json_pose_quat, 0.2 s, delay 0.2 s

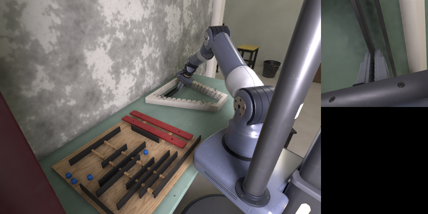R 703 -244 43, 41 13 -90, 86 29 43, 5. Base. Camera -171 535 615, 70 -49 -53, -59 -81 -3
{"arm": {"position": [0.703, -0.244, 0.043], "rotation": [0.131, 0.568, 0.793, 0.175], "gripper": 0.005}, "base": [0.000, 0.000, 0.000]}

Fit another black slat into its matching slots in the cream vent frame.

{"arm": {"position": [0.707, -0.243, 0.035], "rotation": [0.131, 0.566, 0.795, 0.176], "gripper": 0.000}}
